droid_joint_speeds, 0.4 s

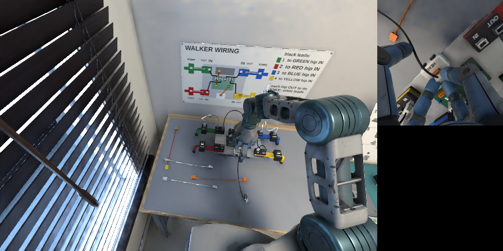R joints 55 -78 37 96 0 47 20, 543 28 105, 0 0 -100, 100 4 0, 69, tips 0 -71 157, 13 0 159, 0 18 158, -14 0 159. Torso joints 579. Base. Camera 17 178 807, 65 13 -75, 19 -98 0

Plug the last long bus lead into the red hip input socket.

[0.01, -0.03, -0.14, 0.08, 0.00, 0.07, 0.36, 0.57, 0.000, 0.000, 0.000, -0.003, 0.000, 0.000, 0.000, 0.000, 0.000, 0.000, 0.000, 0.000, 0.001, 0.000, 0.000, 0.000]
